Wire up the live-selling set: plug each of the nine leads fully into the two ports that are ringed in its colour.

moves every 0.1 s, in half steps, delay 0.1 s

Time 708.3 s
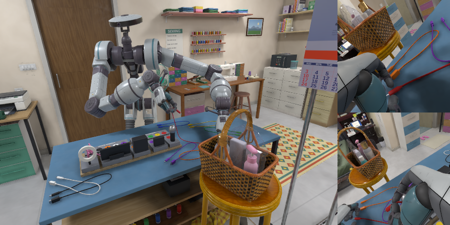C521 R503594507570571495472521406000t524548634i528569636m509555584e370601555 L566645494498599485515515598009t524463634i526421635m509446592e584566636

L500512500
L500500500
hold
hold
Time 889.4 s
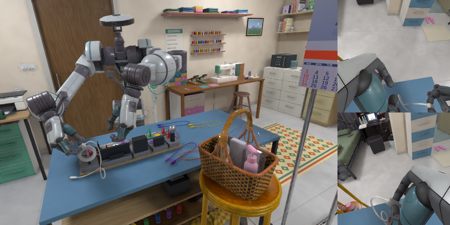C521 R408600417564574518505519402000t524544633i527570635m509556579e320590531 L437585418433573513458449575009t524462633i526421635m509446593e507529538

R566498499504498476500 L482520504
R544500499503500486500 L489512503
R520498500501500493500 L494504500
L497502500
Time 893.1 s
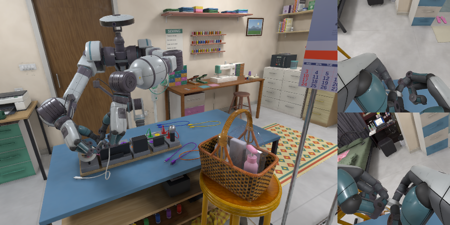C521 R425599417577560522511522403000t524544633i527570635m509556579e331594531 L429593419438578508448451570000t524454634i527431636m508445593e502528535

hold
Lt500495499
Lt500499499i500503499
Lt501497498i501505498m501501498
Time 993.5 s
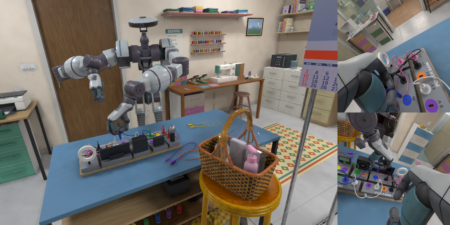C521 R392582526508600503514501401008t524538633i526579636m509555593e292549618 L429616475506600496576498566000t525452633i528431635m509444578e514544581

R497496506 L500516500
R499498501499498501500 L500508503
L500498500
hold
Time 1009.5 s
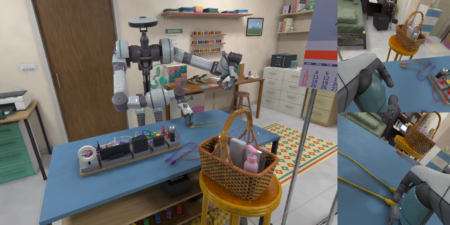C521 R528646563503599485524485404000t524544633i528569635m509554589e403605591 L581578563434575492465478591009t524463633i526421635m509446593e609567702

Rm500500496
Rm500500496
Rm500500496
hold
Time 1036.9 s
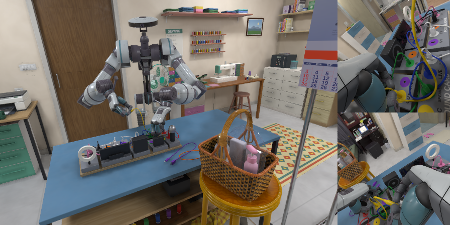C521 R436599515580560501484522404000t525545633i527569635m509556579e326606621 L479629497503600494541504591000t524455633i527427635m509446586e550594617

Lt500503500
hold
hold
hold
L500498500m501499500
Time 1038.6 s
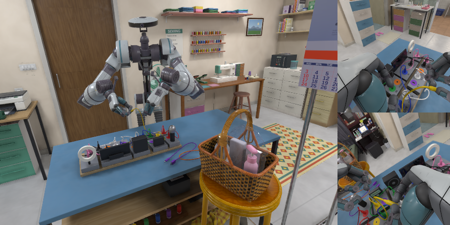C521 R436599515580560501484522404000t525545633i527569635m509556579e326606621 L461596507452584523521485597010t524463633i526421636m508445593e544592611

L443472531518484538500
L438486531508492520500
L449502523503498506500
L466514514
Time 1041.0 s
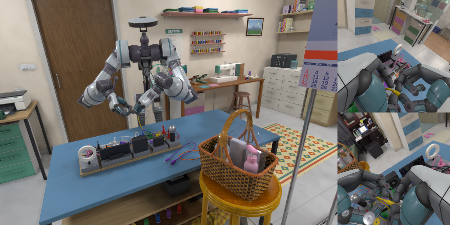C521 R436599515580560501484522404000t525545633i527569635m509556579e326606621 L442596515431567526515478596004t525459633i527424636m509445593e534605617

Lt499498500i500505500
Lt499498500i500505500
Lt500497500i501505500
Lt501496500i501506500
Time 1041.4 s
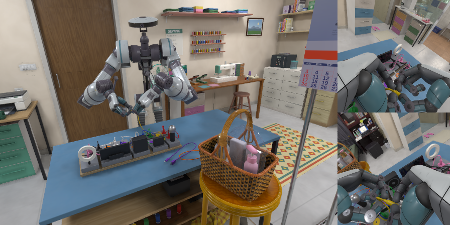C521 R436599515580560501484522404000t525545633i527569635m509556579e326606621 L442596515431567526515478596000t524457633i527429636m508445593e534605617

Lt500496500i500501499
Lt500496500
Lt500495500
hold
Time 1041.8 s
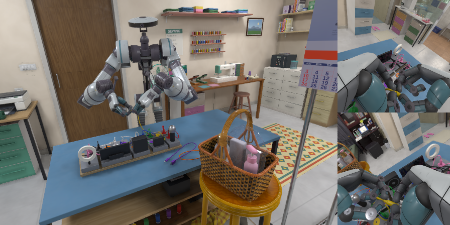C521 R436599515580560501485522404000t524545633i527569635m509556579e326606622 L442595515431567526515478596000t524453633i527431636m508445593e534605617

Lt500499500
Lt501499498i501504498m500500499
Lt501497498i501505498m500500497
Lm500501496
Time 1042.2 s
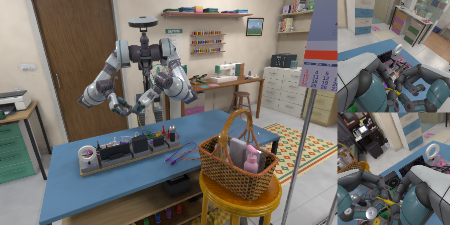C521 R436599515580560501484522404000t524545633i527569635m509556579e326606621 L442595515431567526515478596000t524452633i527430636m508445593e534605617

Lm500500496
Lm500500496
Lm501500497
Lm500500497
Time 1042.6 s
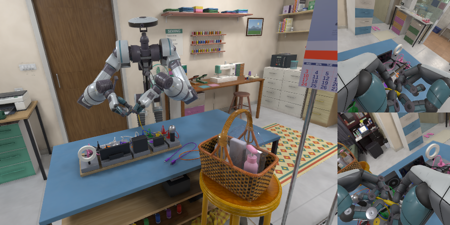C521 R436599515580560501484522404000t524545634i527569635m509556579e326606622 L442596515431567526515478596000t524452633i527431636m508445588e534605617

hold
Rt500503499i501495497 Lm500500499
Rt500501500i500498499
Rt500499500i500501500
hold
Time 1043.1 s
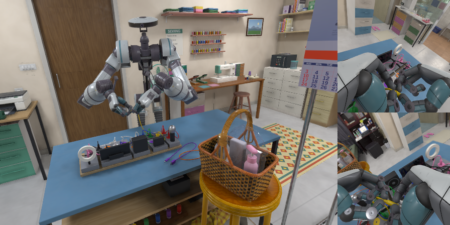C521 R436599515580560501484522404000t524545634i527569635m509556579e326606621 L442596515431567526515478596000t524452633i527431636m509445585e534605617

Rt500499500i500501500
Rt500499500i500502500
Rt500496500i499503500
Rt500493500i499508500m500499504
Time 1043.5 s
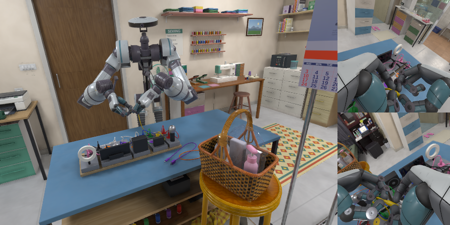C521 R436599515580560501484522404000t524543634i527571635m509556579e326606621 L442596515431567526515478596000t524452633i527431636m509445585e534605617

Rm500500507
Rt500497500m500500507
Rm500500508
Rm500500506
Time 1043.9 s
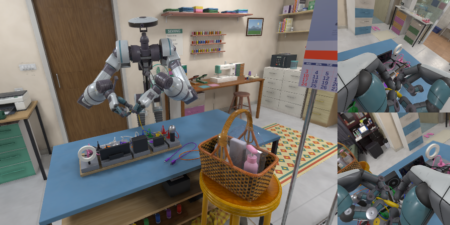C521 R436599515580560501484522404009t524537634i526578635m509555585e326606621 L442596515431567526515478596000t524452633i527431636m509445585e534605617

Rm500499506
hold
R497500500 L500500500499500499500
R483498503 L508502500497500494500
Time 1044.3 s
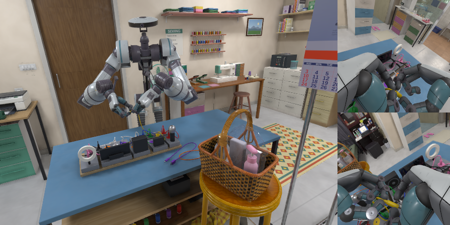C521 R436599515580560501484522404009t524537634i526579635m509554592e326606621 L442596515431567526515478596000t524452633i527431636m509445585e534605617

R469494500500498500500 L517506500494498486500
R473482479500492506500 L528510500492498475500
R493474453499484516500 L535514501489498463500
R517468438496472530500e553464405 L545518500486496458500
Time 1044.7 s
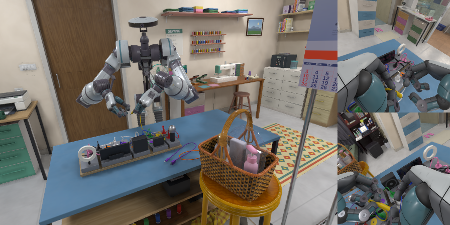C521 R432598514579561503486522403009t524537634i526579635m509554593e324604621 L445597515437574523512481597000t524452633i527431636m509445585e536603617

R537474438493460541500e572458388 L552522499486496455500
R550474439490454547500 L555524502485496453500
R550472439484454547500 L554522503485498450500
R548470441480454545500 L549524504486498449500e531464489
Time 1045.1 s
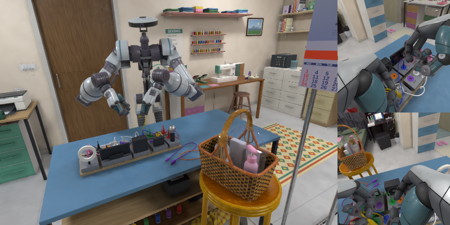C521 R437593502559579517506517402009t524537634i526579635m509554593e335595600 L456602515462592513504488599000t524452633i527431636m509445585e544597615

R548474444476454544500 L548526503486496449500
R550474445473454541500 L551532500487496453500
R550478448472454540500 L552540499489498460500
R544480453472458534500 L544550499493498473500
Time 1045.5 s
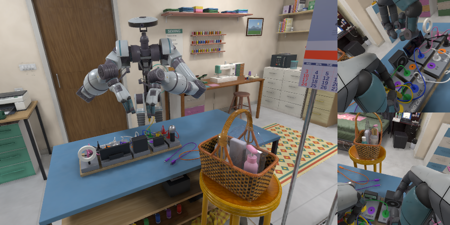C521 R445588491525595517534508406009t524537634i526579635m509554593e349580582 L468608515496600503499497600000t524452633i527431636m509445585e549591614

R538482462473464527500 L530556501
R526488472477474517500 L516550501
R516490482484484510500 L504534501
R506496492492492506500 L497516500
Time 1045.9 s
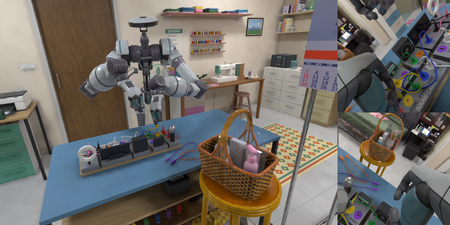C521 R453585482502600502557501418009t524537634i526579635m509554593e358571574 L476619515507600500498500600000t524452633i527431636m509445585e552594618

hold
hold
hold
hold
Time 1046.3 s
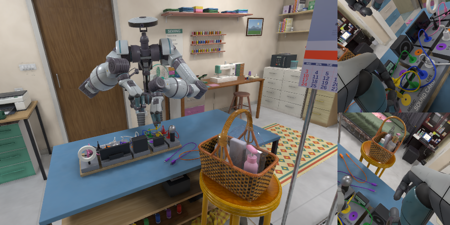C521 R453584481500600500559500419009t524537634i526579635m509554593e359571574 L475620515507600500498500600000t524452633i527431636m509445585e552594618

hold
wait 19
L503508500499500501500
L503516500497500503500e511504511
L503520500497500503500
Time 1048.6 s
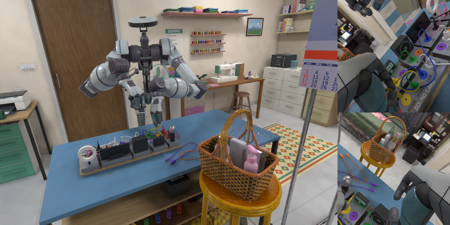C521 R453584481500600500559500419009t524537634i526579635m509554593e358571574 L475621515507600500498500600000t524452633i527431636m509445585e552594618

L501514499
L501510499499500501500
hold
hold
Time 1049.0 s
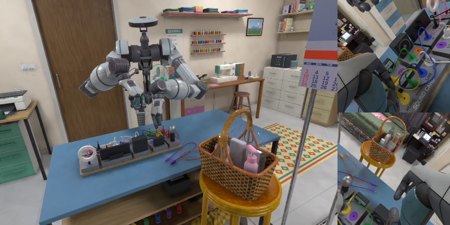C521 R453584481500600500559500419009t524537634i526579635m509554593e358571574 L476624515506600498498502600000t524452633i527431636m509445585e553595620

hold
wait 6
L500502503
L499506504
L500508503
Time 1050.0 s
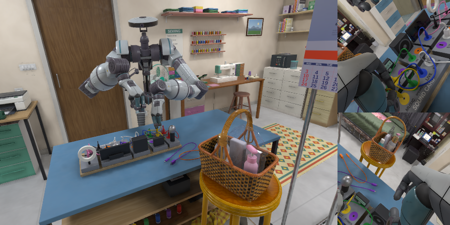C521 R453584481500600500559500419009t524537634i526579635m509554593e358571574 L476624515505600498498502600000t524452633i527431636m509445585e553595620

L500510500
L501510499
L500510500
hold
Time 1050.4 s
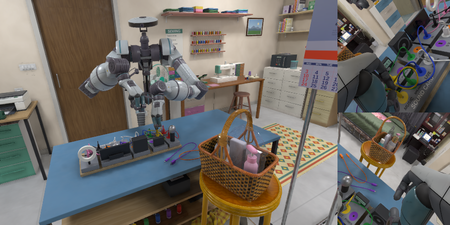C521 R453584481500600500559500419009t524537634i526579635m509554593e358571574 L476626515505600498498502600000t524452633i527431636m509445585e553596621

hold
hold
L500508500
L500514500
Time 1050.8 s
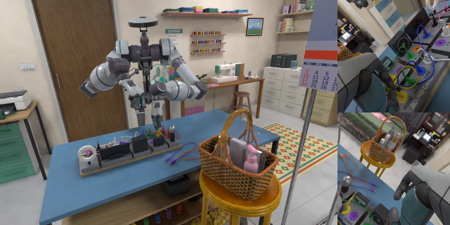C521 R453584481500600500559500419009t524537634i526579635m509554593e358571574 L476626515505600498498502600000t524452633i527431636m509445585e553596621

L500518500
L500520500
L501520499i501505498m500500499
L500524500t501495498m500500498
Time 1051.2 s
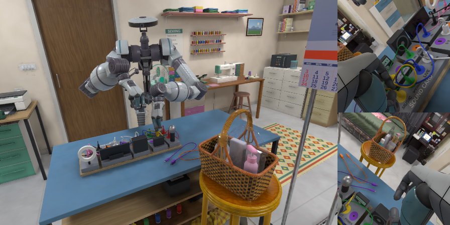C521 R453584481500600500559500419009t524537634i526579635m509554593e358571574 L476628515505600498498502600000t524452633i527431635m509445585e553597622

L500526500i501506498m500500497
L500530500
L501528501t501493497i501506498m500499497
hold
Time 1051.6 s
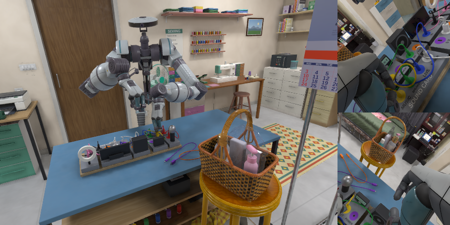C521 R453584481500600500559500419009t524537634i526579635m509554593e358571574 L476630515505600497498503600000t524453633i528431634m509445582e553598622

L500514503
L500508503m500500498
L500502503
L500498503
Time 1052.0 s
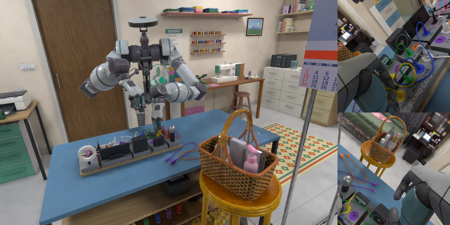C521 R453585481500600500559500419009t524537634i526579635m509554593e358571574 L476630515505600498498503600000t524452633i528431635m509444579e553598622

R501498499 L500496503
L499498501
hold
hold
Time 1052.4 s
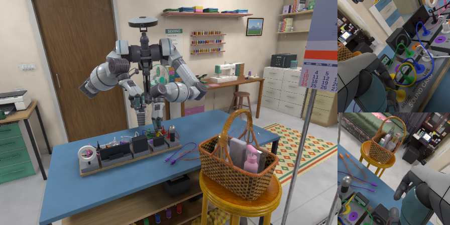C521 R453584481500600500559500419009t524537634i526579635m509554593e359571574 L476630515506600498498502600000t524452633i528431635m509445579e553598622

hold
L499498501
L499496501
hold
L499496501
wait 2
Lt501495497i501505497m500500501
Lt501501499i500499499m500501506
Lt500508500i498492499m500501511
Lt500510500i498490500m500499510
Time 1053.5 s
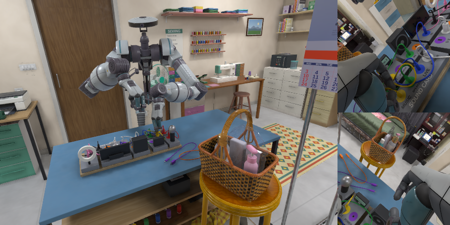C521 R453584481500600500559500419009t524537634i526579635m509554593e359571574 L476630515506600498498502600000t524452633i528431635m509445580e553598622

Lt500509500m500499508
Lm500500505
hold
hold
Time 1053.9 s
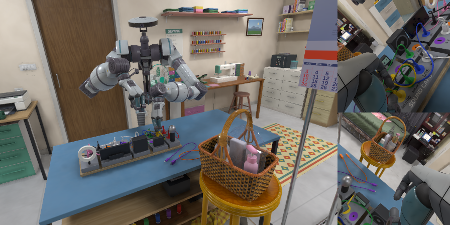C521 R453584481500600500559500419009t524537634i526579635m509554593e359571574 L476629515505600498498502600009t524462633i526421635m509445592e553598622

hold
hold
L500492500
L500476500
L503450497e509476483
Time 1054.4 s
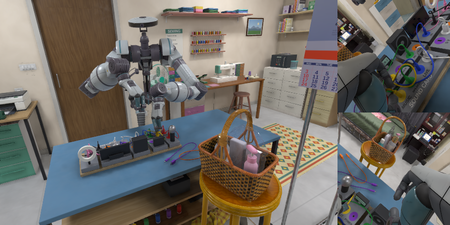C521 R453584481500600500559500419009t524537634i526579635m509554593e359571574 L476628515505600498498502600009t524463633i526421635m509446593e553598622

L510424493
L521410482503494506500
L535410470506482520500
L548418461510472533500
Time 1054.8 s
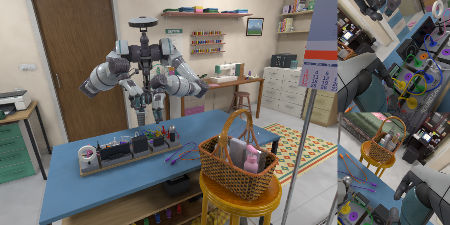C521 R453584481500600500559500419009t524537634i526579635m509554593e359571574 L478613513503600499496501600009t524463633i526421635m509446593e554592618

L557424458510464541500e506486492
L559430455506460545500e506492497
L559434458503458548500e504500504
L558434459500458548500
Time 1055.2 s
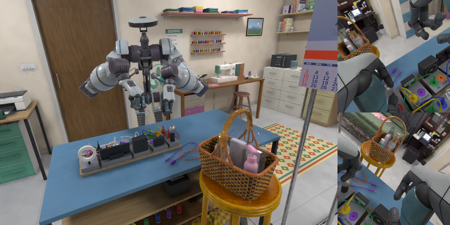C521 R453585481500600500559500419009t524537634i526579635m509554593e359571574 L488597504473596501472491595009t524463633i526421635m509446593e555589616

L558434459496458547500
L554440463491460542500
L547450468491466537500
L535462476491474528500
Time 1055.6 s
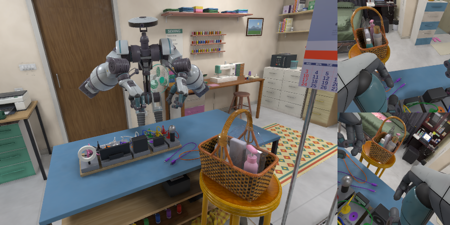C521 R453585481500600500559500419009t524537634i526579635m509554593e359571574 L498584496446583486450481585009t524463633i526421635m509446593e555591618

L523472483494482520500
L511484492494488511500
hold
hold
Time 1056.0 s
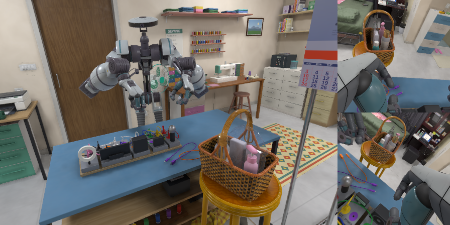C521 R453584481500600500559500419009t524537634i526579635m509554593e359571574 L502578492438575476443478579009t524463633i526421635m509446593e554593619

hold
hold
B502498504
B507492516
B515484534
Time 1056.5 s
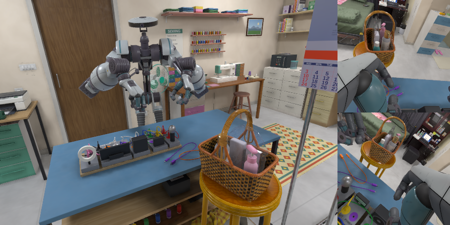C521 R454584481500600500560500420009t524537634i526579635m509554593e359571573 L503578493438575475443478579009t524463633i526421635m509446593e554594619

B523476550
L500506492 B528471559
B529469562
B527471559
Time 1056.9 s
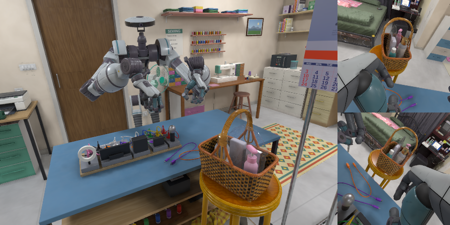C521 R477585473500600500570500429009t524537634i526579635m509554593e368571555 L524578492442575467432478570009t524463633i526421635m509446593e556594624

B523476550
B516484535
B507493517
hold
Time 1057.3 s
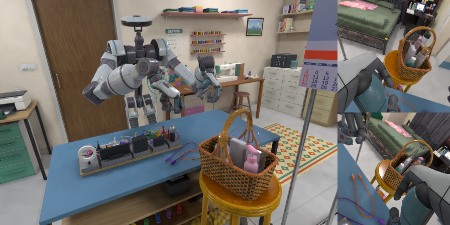C521 R499585469500600500579500439009t524537634i526579635m509554593e382571534 L543579493447575460424478561009t524463633i526421635m509446593e558594630

hold
hold
hold
hold
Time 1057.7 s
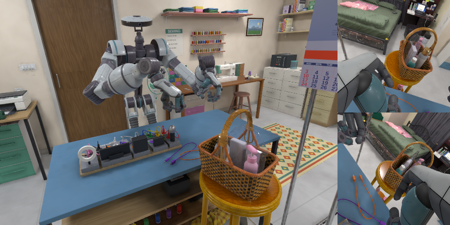C521 R499584470500600500579500438009t524537634i526579635m509554593e383571533 L543578495447575460424478561009t524463633i526421635m509446593e558594630

hold
hold
hold
hold
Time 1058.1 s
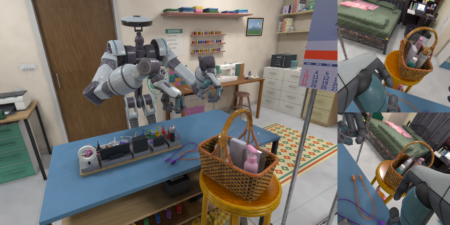C521 R499584470500600500579500438009t524537634i526579635m509554593e382571533 L543578494447575460424478561009t524463633i526421635m509446593e558594630

hold
R490512496499500499500
R479526493497500497500
R462546487497500494500 L499500499
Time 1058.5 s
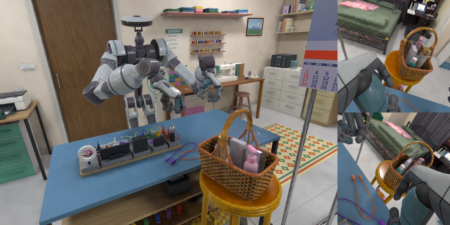C521 R498586469500600499579499439009t524537634i526579635m509554593e382571534 L543578494447575460424478561009t524463633i526421635m509446593e558594630

R448560484496500493500 L496500499
R432568477493502490500 L494500497
R425570476493502490500
R441582480493502490500 L497500497
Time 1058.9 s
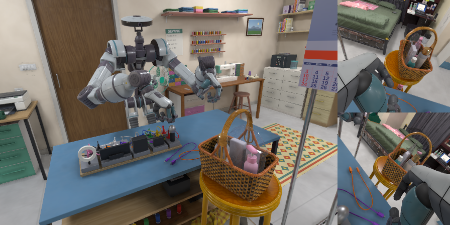C521 R487598466506600496578493438009t524537634i526579635m509554593e371578538 L542579494447575460424478561009t524463633i526421635m509446593e558594630

R465598490493500490500 L497500497
R487612499492500491500 L497502497
R494610500492500491500e474548537 L499502499500502500500
R499598501494502494500e486538531 L497500497
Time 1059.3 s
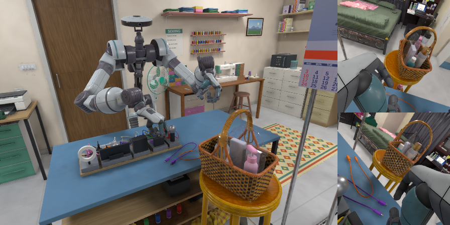C521 R480618463512599491578485439009t524537634i526579635m509554593e360588546 L542579493447575460424478561009t524463633i526421635m509446593e557594630

R497584500497502497500e494530523
R501558501
R501540501 L499502501
R500518500
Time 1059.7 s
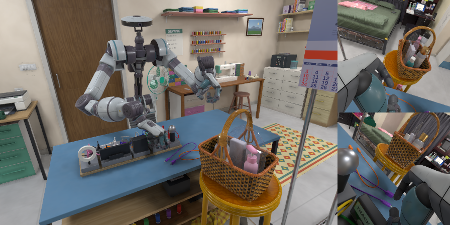C521 R480633463514598489577482438008t524537634i526579635m509554593e359594550 L541579493447575461424478561009t524463633i526421635m509446593e557594629

R500506500
R500500500
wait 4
R500498500
hold
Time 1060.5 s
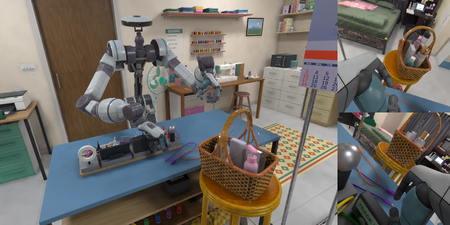C521 R480634463514598489577482438008t524537634i526579635m509554593e359595551 L541579493447575461424478562009t524463633i526421635m509446593e557594629

hold
hold
R504506496
R510510490
R517518486
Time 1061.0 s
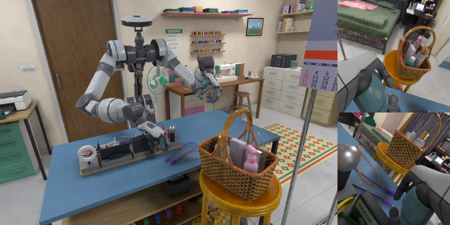C521 R480634463514598489577482438008t524537634i526579635m509554593e359595551 L541579493447575460424478562009t524463633i526421635m509446593e557594629

R520522480
R520526480
R518524482499500499500
R514520486
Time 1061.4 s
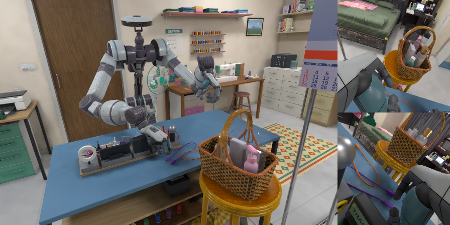C521 R484638460514598489577482439008t524537634i526579635m509554593e365596550 L541579493447575461424478561009t524463633i526421635m509446593e557594629

R510512490
hold
R501502499
hold
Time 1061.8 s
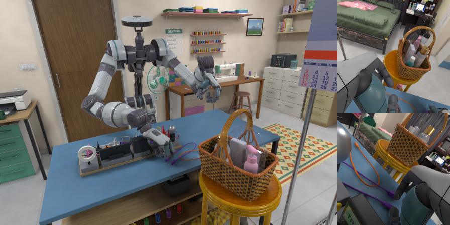C521 R487641458514598489577482439008t524537634i526579635m509554593e368596550 L541579493447575460424478561009t524463633i526421635m509446593e557594629

hold
hold
R499502499500502500500
R499506499
R497510500
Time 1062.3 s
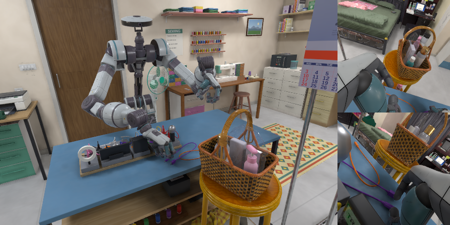C521 R486642457514598488577481438008t524537634i526579635m509554593e368597550 L541579493447575460424478562009t524463633i526421635m509446593e557594629

R497510500
R499512499
R500512500
R500512500
